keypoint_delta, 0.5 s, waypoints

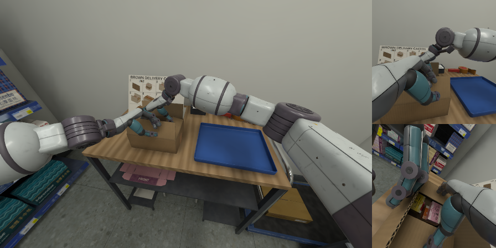R -159 423 557, 1 100 0, -97 1 25, 119, tips 16 -29 142, 30 143 142, 5 147 142. L -137 356 425, 67 72 19, -8 33 -94, 24, tips 21 -34 153, 30 -82 155, 6 -75 152. Base. Camera 537, 0 61 79, 100 0 0

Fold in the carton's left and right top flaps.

R501508501497501498497499499t505500500i500503499m501501500 L518517537495503460498515477t500500500i500501499m498486504 B500500500
